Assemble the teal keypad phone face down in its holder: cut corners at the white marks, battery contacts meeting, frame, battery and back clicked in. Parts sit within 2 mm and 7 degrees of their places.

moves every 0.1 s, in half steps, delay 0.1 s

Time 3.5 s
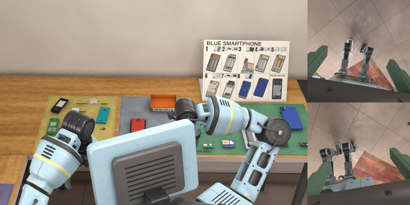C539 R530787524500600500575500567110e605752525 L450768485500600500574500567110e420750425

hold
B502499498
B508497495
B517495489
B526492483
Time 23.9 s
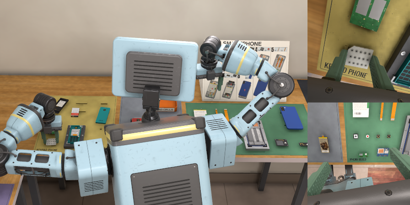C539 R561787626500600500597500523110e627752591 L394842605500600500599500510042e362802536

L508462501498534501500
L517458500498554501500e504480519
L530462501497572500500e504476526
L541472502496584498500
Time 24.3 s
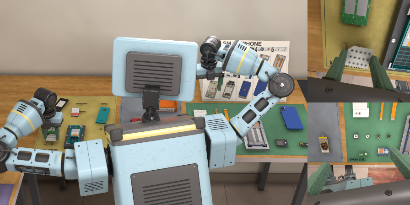C539 R561787626500600500597500523110e627752591 L396835605500600499599500485042e362799539

L547484503494590499500
L550492504493592497500
L550498504495590496500
L550502504495588494500e509486540
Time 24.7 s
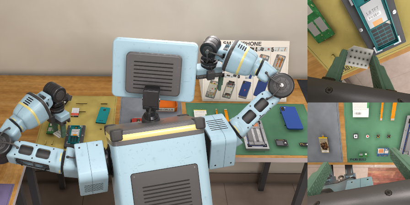C539 R561787626500600500597500523110e627752591 L406831605499600495569497428042e363796548

L550506504495580494500
L546512502496568495500
L533520501498550497500
L520522500499532498500
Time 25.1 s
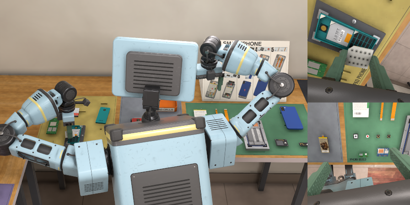C539 R561787626500600500597500523110e627752591 L417832606499600492516493402042e365794556

L509516499499516498500
hold
L500500500500500500500
L500498500500500500500
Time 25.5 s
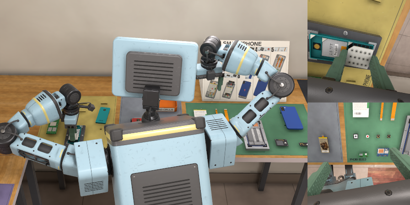C539 R561787626500600500597500522110e627752591 L419835606498600491501491400042e366795558

L500500500
L498508501
L498514501
L500514500
L500510500500500500505
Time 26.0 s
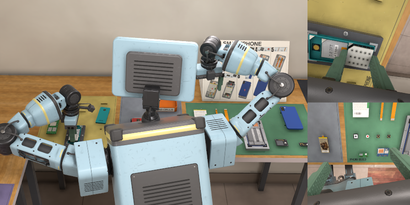C539 R561787626500600500597500522110e627752591 L419837606498600491501491400042e366795558

L500506500
hold
hold
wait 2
L497482502501492502500
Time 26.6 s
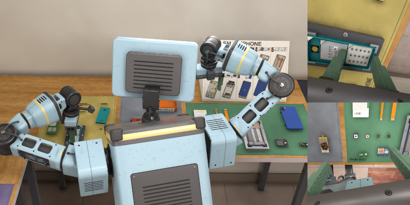C539 R561787626500600500597500522110e627752591 L419838606498600491501491400047e365796558

L490468507501482502500
L477466519502464503500e500482493
L462476530502444503525
L454486536505428504500
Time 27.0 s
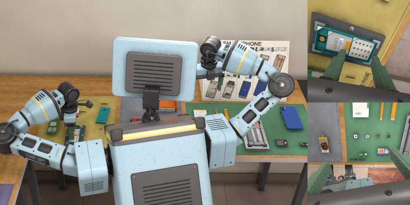C539 R561787626500600500597500522110e627752591 L417833608498600492516493401047e366794558

L449494539505420504500
L451498538505416504500
L453502537505414504500
L453504537505414504500e500496497
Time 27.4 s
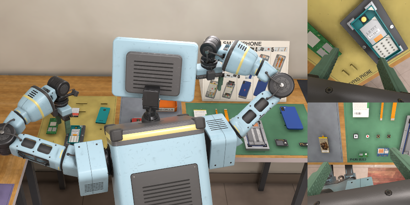C539 R561787626500600500597500523110e627752591 L406831616500600495567497426072e365794556

L451506538504416502500e500492497
L454510536504426502500
L459516532504440502500
L472524520503458500500
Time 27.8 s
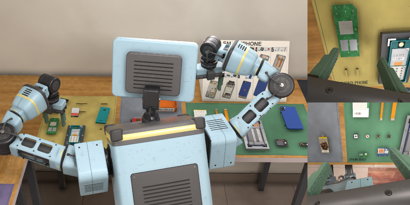C539 R561787626500600500597500523110e627752591 L396832624500600498598500478072e365793556

L485526511503474500500
L495518504503488500500
hold
L500500500500500500500
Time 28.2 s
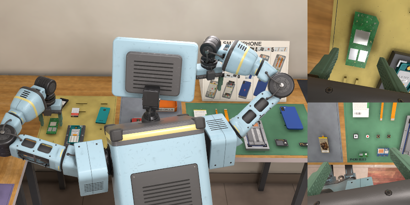C539 R561787626500600500597500523110e627752591 L392837627500600500600500501072e365795556

hold
L500502500500500500480
L500508503
L501516504
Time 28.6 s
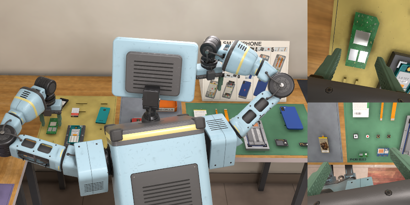C539 R561787626500600500597500522110e627752591 L392837627500600500600500501057e365795556

L502520506
L501520504
L500516503
L500512500
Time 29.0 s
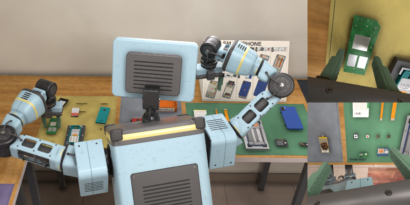C539 R561787626500600500597500522110e627752591 L392841628500600500600500501052e365797557

hold
hold
L500500500500500500490
hold
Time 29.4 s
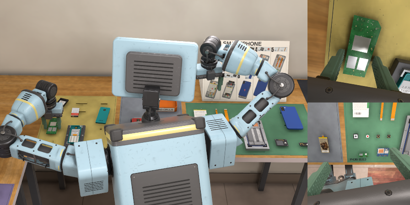C539 R561787626500600500597500522110e627752591 L392843628500600500600500501052e365797557

hold
hold
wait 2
L500488500
L502474499
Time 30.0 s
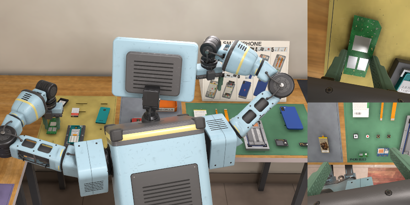C539 R561787626500600500597500522110e627752591 L392842628500600500600500501044e365797557

L508458494
L521452488
L545456470
L566470457e502484496
